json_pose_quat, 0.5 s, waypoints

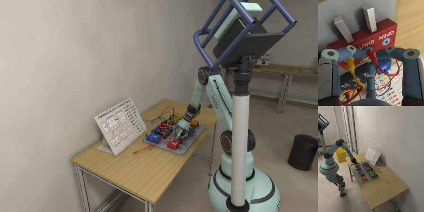R 415 -239 887, 33 34 -88, 62 63 47, 24, tips 0 -20 133, 17 10 132, -17 10 132. Base. Camera -136 878 1661, 49 -78 -39, -85 -53 0
{"arm": {"position": [0.415, -0.239, 0.887], "rotation": [0.091, 0.369, 0.897, 0.225], "gripper": 0.024, "thumb": [0.000, -0.020, 0.133], "index": [0.017, 0.010, 0.132], "middle": [-0.017, 0.010, 0.132]}, "base": [0.000, 0.000, 0.000]}

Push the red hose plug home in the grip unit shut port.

{"arm": {"position": [0.417, -0.238, 0.888], "rotation": [0.012, 0.377, 0.925, 0.038], "gripper": 0.023, "thumb": [0.000, -0.020, 0.132], "middle": [-0.017, 0.009, 0.132]}}
